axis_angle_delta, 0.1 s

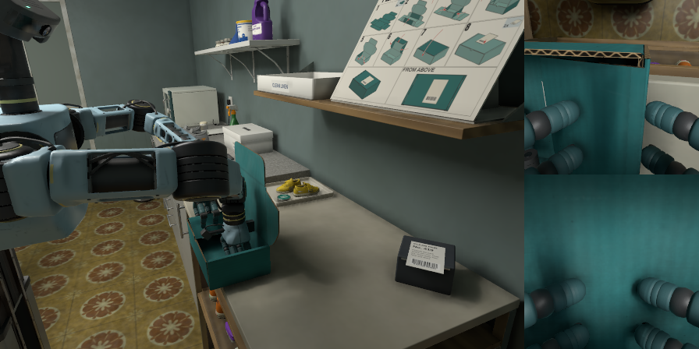R 461 -25 876, 0 0 -100, -2 100 0, 32, tips 19 -24 109, 19 24 109, -19 24 109, -19 -24 109. L 416 124 933, 0 -19 -98, -2 98 -19, 41, tips 19 29 113, 19 -29 113, -19 -28 113, -19 29 113. Base. Camera 257 -784 1403, 33 88 -33, 93 -37 -4

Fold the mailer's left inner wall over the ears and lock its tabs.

right position: 0.0 -0.1 -0.4; rotation: -0.85 0.42 -0.32 0.1; gripper: 3.3; thumb: 0.0 -0.1 0.0; index: 0.0 0.1 0.1; middle: 0.0 -0.1 0.0; ring: 0.0 -0.1 0.1
left position: 0.1 0.1 -2.3; rotation: 1.00 -0.01 0.05 10.3; gripper: 3.9; thumb: 0.0 -0.3 -0.3; index: 0.0 -0.1 0.0; middle: 0.0 -0.1 0.0; ring: 0.0 -0.3 -0.3
base: 0.0 0.0 0.0
